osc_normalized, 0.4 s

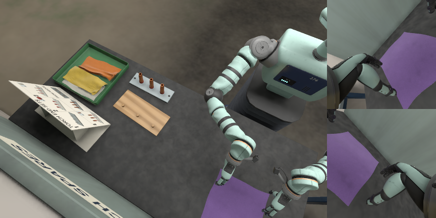R 616 -111 117, 0 0 -100, 100 -2 0, 74, tips 13 -4 104, 18 82 105, 3 82 105. L 621 103 116, 0 0 -100, -100 2 0, 74, tips 13 4 105, 17 -83 106, 3 -83 105. Base. Camera 844 -312 1028, -38 -20 -91, -50 87 2

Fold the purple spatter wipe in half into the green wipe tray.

[0.263, 0.080, -0.214, 0.000, -0.005, 0.039, -0.84, 0.000, 0.000, 0.000, 0.000, 0.000, 0.000, 0.000, 0.000, 0.000, 0.227, 0.082, -0.219, 0.001, -0.010, 0.041, -0.85, 0.000, 0.000, 0.000, 0.000, 0.000, 0.000, 0.000, 0.000, 0.000, 0.000, 0.000, 0.000]
